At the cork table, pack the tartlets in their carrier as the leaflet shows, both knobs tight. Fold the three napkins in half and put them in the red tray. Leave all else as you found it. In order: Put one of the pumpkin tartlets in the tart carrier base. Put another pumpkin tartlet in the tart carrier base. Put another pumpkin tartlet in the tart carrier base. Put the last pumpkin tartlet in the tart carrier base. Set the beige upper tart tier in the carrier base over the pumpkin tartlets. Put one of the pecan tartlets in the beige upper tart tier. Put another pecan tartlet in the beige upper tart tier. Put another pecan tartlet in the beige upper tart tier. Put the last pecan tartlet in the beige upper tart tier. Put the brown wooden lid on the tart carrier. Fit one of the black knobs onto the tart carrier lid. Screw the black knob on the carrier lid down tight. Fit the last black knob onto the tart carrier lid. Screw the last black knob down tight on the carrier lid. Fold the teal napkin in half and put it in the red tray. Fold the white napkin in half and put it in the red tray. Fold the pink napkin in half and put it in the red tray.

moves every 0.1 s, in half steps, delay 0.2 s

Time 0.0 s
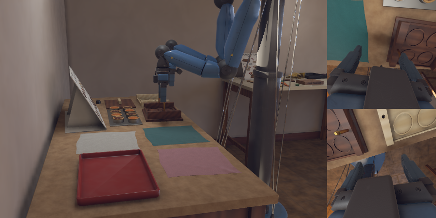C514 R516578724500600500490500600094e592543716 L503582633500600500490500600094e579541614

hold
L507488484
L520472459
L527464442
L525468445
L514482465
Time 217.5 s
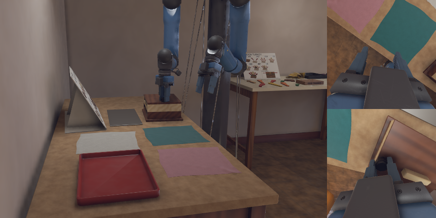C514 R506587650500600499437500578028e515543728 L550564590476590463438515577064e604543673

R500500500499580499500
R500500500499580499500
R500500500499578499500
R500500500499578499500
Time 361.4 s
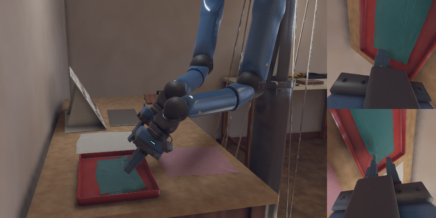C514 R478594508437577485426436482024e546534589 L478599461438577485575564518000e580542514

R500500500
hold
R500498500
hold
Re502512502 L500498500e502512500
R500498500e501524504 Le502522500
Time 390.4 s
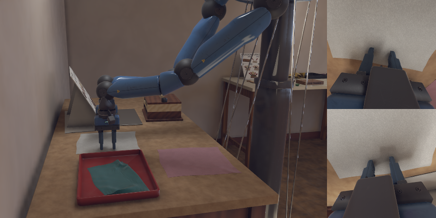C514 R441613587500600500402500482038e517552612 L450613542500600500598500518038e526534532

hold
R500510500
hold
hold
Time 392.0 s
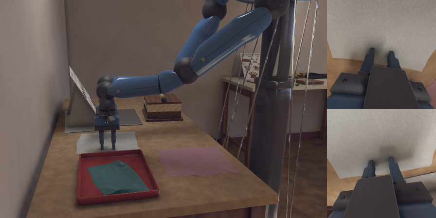C514 R442613587500600500402500482036e517551611 L450613542500600500598500518034e526533532

L500506500500500500497
R500508500500500500497
L500508500500500500497
R500508500500500500497
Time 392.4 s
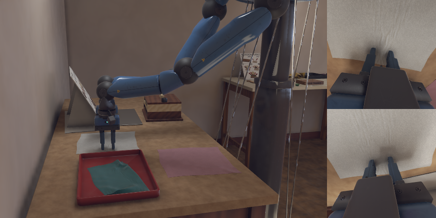C514 R442613587500600500402500482031e517551611 L450613543500600500598500518030e526533532

L500508500500500500497
R498508500500500500497
L498508500500500500497
R498508500500500500497
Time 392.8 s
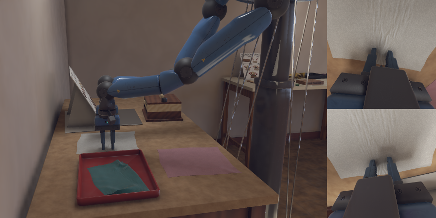C514 R442613587500600500402500482027e517551611 L450613543500600500598500518026e526533532

L498508500500500500497
R498510500500500500497
R498508500 L500506498500500500497
R498508500500500500497
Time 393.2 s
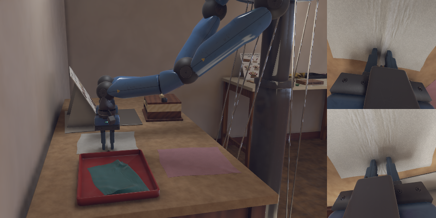C514 R442613587500600500402500482024e517551611 L450613543500600500598500518022e526533532

L498508500500500500497
R500508500500500500497
L500508500500500500497
R498508500500500500497
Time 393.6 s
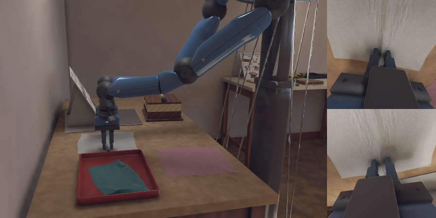C514 R442613587500600500402500482020e517551611 L450613543500600500598500518017e526533532

L500508498500500500497
R498510500500500500497
L498510498500500500497
R500508500500500500497
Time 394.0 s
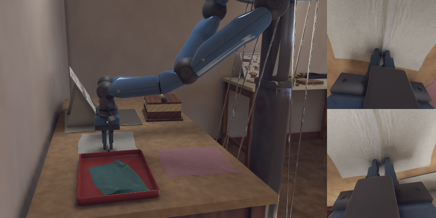C514 R442613587500600500402500482017e517551611 L450613543500600500598500518014e526533532

L498508498500500498497
R498510500500500500497
L500508500500500500497
R498510500500500500497
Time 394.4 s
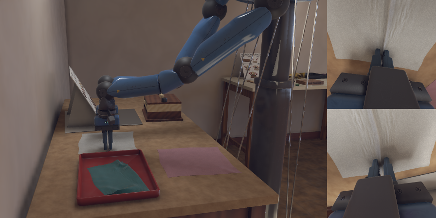C514 R442613587500600500402500482013e517552611 L450613543500600500598500518009e525532532

R498508500 L500508500500500500497
R498508500500500500497 L500510500
hold
R498510500500500500497
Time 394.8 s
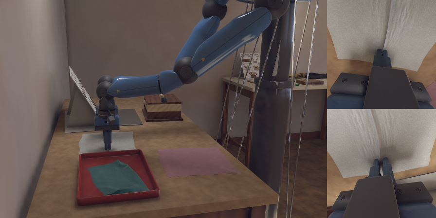C514 R442613587500600500402500482009e517551611 L450613543500600500598500518002e526533532

hold
R498508500500500500497 L500510498500500498506
hold
hold
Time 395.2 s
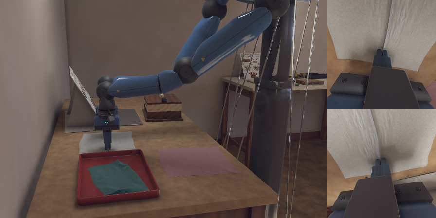C514 R442613587500600500402500482002e517551611 L450613543500600500598500518002e525533532

R498510502
hold
R498510502500500500506
hold
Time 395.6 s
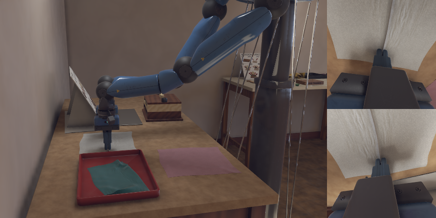C514 R442613587500600500402500482002e517551611 L450613543500600500598500518002e525532532

hold
R498508502
hold
R498510500
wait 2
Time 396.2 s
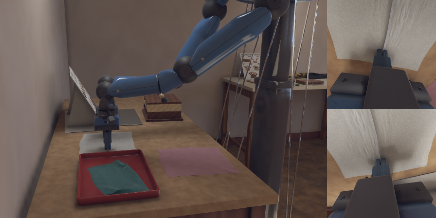C514 R442613587500600500402500482002e517552611 L450613543500600500598500518002e525532532

hold
R498508502
hold
hold
R498510502
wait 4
R498510500500500500490 L502510498500500500490
hold
hold
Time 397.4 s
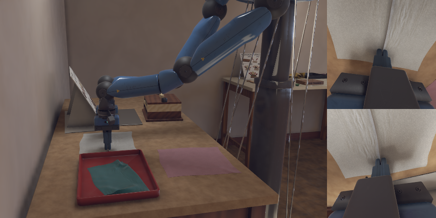C514 R442613587500600500402500482002e517551611 L450613543500600500598500518002e525532532

hold
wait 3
R498506502 L500508500
R498502502 L500504500500502498500
R498496502 L502498498
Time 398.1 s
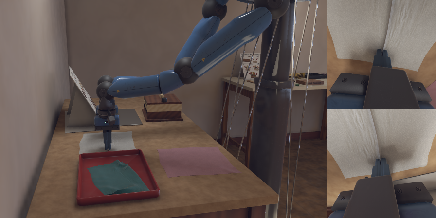C514 R442613587500600500402500482002e517551611 L450613543499600500598500518002e526533532

R500490500 L502492498
R502482500 L502484500
R502476500 L502476500
R500472500 L502472500
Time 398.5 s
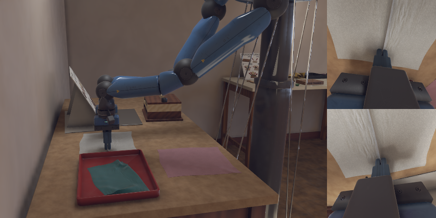C514 R441613587500600500402500482002e518552612 L450613542500600500598500517002e527534532

R500470500 L500470500
R500468500 L500468500
R500466500 L500466498
R500464500500500502500 L500466498500500502500
